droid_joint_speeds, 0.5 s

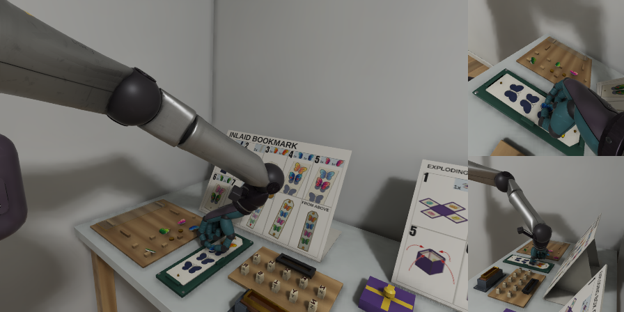R joints 1 105 -60 47 -79 -91 56, 547 -110 11, -30 4 -95, 27 96 -4, 3, tips 18 33 107, 18 59 108, 6 43 68, -9 41 60, -21 40 55. Torso joints 873. Base. Camera -6 -306 423, 93 25 -26, 27 -96 4

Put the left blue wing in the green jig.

[0.01, 0.02, -0.01, -0.05, -0.01, 0.01, 0.04, 0.98, 0.000, -0.004, 0.002, 0.000, 0.004, 0.002, 0.000, 0.000, 0.000, 0.000, 0.000, 0.000, 0.000, 0.000, 0.000, 0.000, 0.000, 0.000, 0.000]
